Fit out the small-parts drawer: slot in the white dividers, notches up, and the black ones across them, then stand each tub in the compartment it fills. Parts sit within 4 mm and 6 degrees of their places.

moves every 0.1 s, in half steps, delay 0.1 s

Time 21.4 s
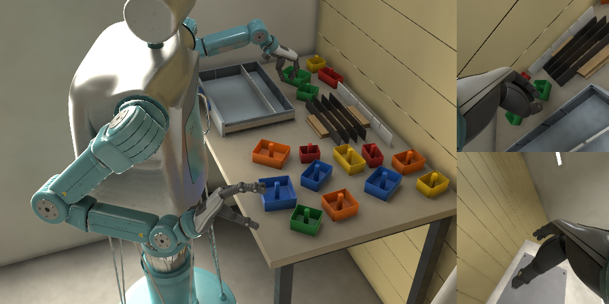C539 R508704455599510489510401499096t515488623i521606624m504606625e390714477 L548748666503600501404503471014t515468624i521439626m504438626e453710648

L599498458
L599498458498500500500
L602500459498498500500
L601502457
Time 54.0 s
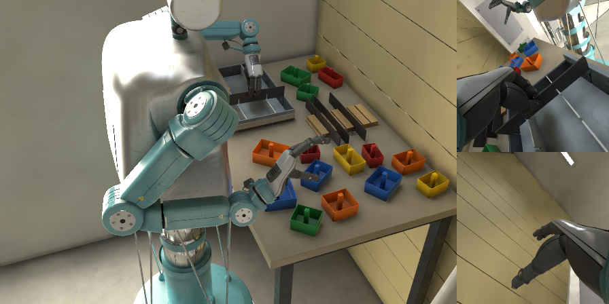C539 R547704495594510531510401503096t515488623i521606624m504606625e431714466 L512753650494599491469507595000t515461624i522447625m504447625e443698664

L504484499499502506500
L506482499499504513500
L506486499498504511500
hold
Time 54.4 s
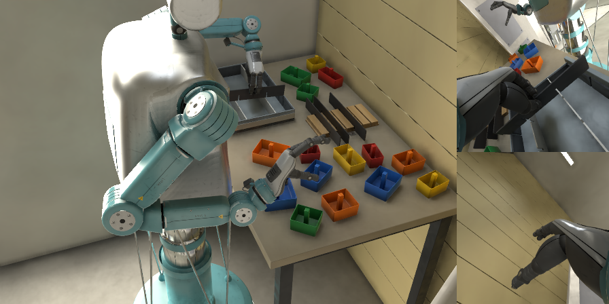C539 R547704495594510531510401503096t515488623i521606624m504606625e431714466 L513750650490599491470506595000t515461624i522447625m504447625e446697664

hold
hold
L500502502
L498506500501500496500
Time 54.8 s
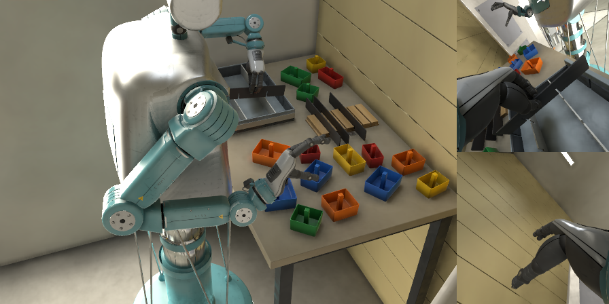C539 R547704495594510531510401503096t515488623i521606624m504606625e431714466 L513749650488599491471506596000t515461624i522447625m504447625e447697664

L496508501502502491500
L496508501503502493500
L498508500
L500510500
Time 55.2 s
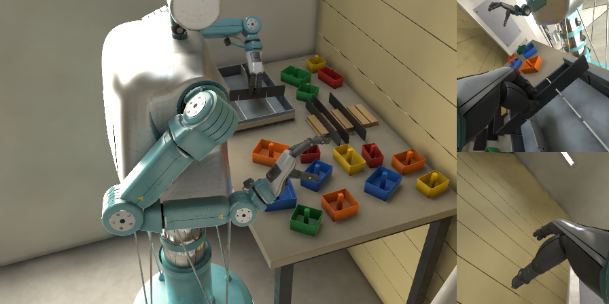C539 R547704495594510531510401503096t515488623i521606624m504606625e431714466 L512751650492599492472505596000t515461624i522447625m504447625e445697664

L500510500
L500510500
L500512500
L500510500
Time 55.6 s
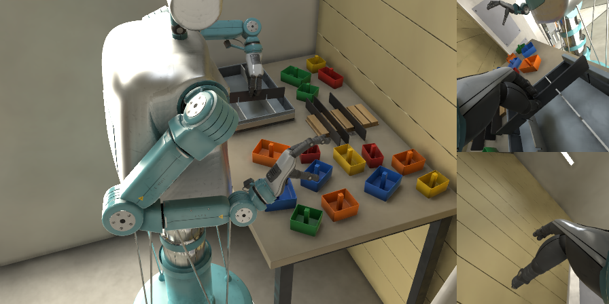C539 R547704495594510531510401503096t515488623i521606624m504606625e431714466 L512753650492599492472505596000t515461624i522447625m504447625e445698663

hold
hold
hold
L502502498501498496500
L502506498503498493500
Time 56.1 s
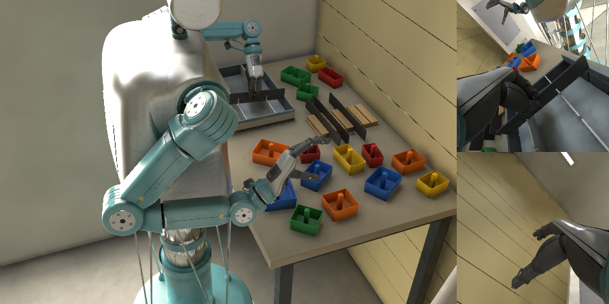C539 R547704495594510531510401503096t515488623i521606624m504606625e431714466 L512754650492599492472505596000t515461624i522447625m504447625e445699663

L500508498502498491500
L498506498502500491500
L498506498503500493500
L500506498501500496500
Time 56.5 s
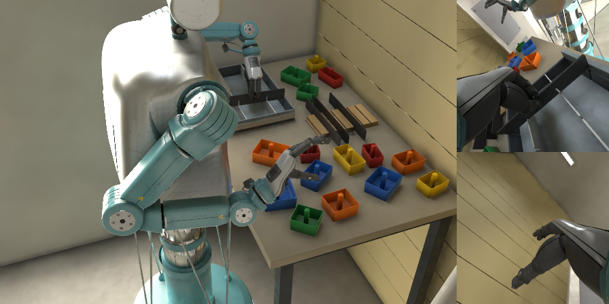C539 R547704495594510531510401503096t515488623i521606624m504606625e431714466 L512756650498600494471505596000t515461624i522447625m504447625e442698663

L498506500501500496500
L498506500503500495500
L498506500501500496500
hold
